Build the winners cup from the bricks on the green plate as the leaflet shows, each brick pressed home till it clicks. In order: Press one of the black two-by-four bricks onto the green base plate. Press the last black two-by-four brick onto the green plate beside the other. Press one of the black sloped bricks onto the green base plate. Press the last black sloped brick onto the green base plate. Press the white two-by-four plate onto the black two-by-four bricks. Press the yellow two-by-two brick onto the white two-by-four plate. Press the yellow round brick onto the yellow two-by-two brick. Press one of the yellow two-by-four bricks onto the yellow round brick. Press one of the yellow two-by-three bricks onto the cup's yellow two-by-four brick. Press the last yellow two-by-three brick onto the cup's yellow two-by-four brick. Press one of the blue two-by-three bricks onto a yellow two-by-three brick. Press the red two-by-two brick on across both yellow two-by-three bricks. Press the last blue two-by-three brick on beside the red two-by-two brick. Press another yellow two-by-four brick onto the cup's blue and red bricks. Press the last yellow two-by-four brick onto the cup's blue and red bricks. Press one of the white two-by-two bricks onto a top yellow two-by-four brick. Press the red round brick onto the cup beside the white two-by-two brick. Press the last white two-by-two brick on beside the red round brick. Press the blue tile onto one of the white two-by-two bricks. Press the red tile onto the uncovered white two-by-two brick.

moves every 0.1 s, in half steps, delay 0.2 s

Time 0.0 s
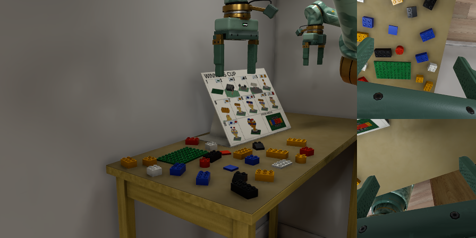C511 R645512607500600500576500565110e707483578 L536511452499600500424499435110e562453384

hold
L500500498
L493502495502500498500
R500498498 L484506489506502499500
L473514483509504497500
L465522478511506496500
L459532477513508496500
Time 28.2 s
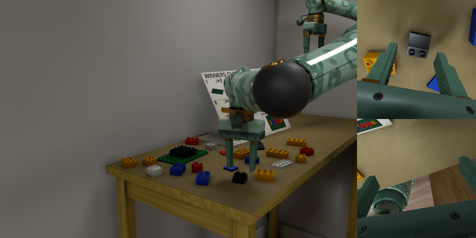C511 R645501607500600500576500565110e706472575 L539573453500600501415500552051e542513381

L498508500
L498520502498498500500
L498528502
L498528500
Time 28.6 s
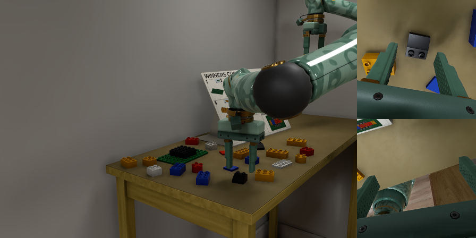C511 R645501607500600500576500565110e706472575 L539574453500600500414500551051e542514381

L500522498
L502512500
L500504500
hold
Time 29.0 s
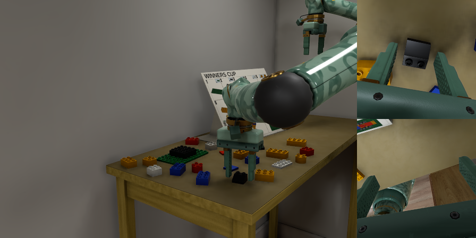C511 R645501607500600500576500565110e706472575 L538580454501600500414501551051e543518382

hold
L502500500502500500460
L502500500502500500460
L500498500500500500460
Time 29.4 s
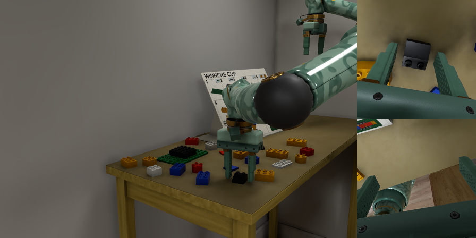C511 R645501607500600500576500565110e706472575 L538580454500600500414500551051e543518382

L500498498500500500490
L500496498500500500490
L500484500500500500490
L497472504
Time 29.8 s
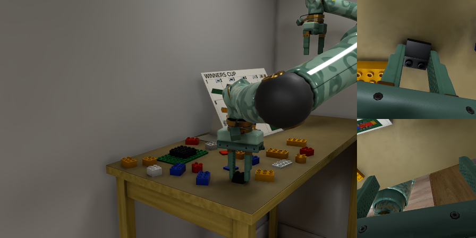C511 R645501607500600500576500565110e706472575 L538580454500600500414500551030e543518382

L490470510500502500500
L481472517
L473476528500502500500
L463482536500504500500
